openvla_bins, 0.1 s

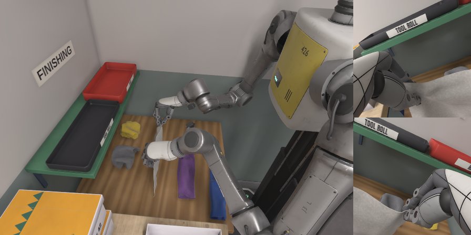R -76 24 915, -29 82 49, -95 -32 -1, 0, tips 17 44 135, 26 54 136, 7 52 136, -11 52 131. L -92 158 771, -26 56 79, 97 15 21, 0, tips 17 -41 135, 24 -55 136, 6 -55 136, -11 -52 131. Base. Camera 885, 4 -75 -66

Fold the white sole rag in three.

130 129 131 129 128 127 1 128 128 128 128 128 128 128 128 128 128 128 128 130 132 132 128 128 128 1 128 128 128 128 128 128 128 128 128 128 128 128 128 128 128
